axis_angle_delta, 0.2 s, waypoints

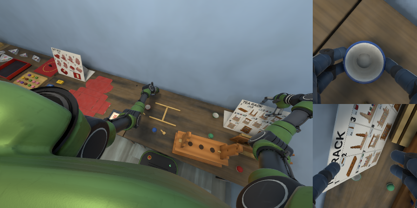R 681 -592 1070, 8 -4 -100, -92 -38 -6, 73, tips 0 -46 146, 12 45 146, -12 45 146. L 714 276 828, 35 28 -90, 55 -83 -4, 47, tips 0 32 145, 12 -32 147, -12 -31 146. Base. Camera 100 21 1720, 48 17 -86, 33 -94 0

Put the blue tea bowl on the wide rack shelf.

right position: 0.0 0.0 0.0; gripper: 7.4; thumb: 0.0 0.0 0.0; index: 0.0 0.0 0.0; middle: 0.0 0.1 0.0
left position: -1.0 -2.8 0.3; rotation: 0.32 0.14 -0.94 17.0; gripper: 3.2; thumb: 0.0 -0.9 -0.2; index: 0.0 0.7 -0.1; middle: 0.0 0.7 -0.2
base: 0.0 0.0 0.0
